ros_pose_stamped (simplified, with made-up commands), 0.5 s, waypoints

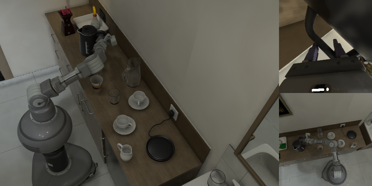R 765 -113 222, 93 20 -32, 0 85 53, 51. Camera -773 -796 1530, 63 16 -76, 30 -95 6
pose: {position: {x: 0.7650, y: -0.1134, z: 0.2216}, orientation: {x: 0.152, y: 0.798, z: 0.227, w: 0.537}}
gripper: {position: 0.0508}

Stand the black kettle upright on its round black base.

pose: {position: {x: 0.5777, y: -0.2351, z: 0.2599}, orientation: {x: 0.280, y: 0.775, z: 0.159, w: 0.544}}
gripper: {position: 0.0448}
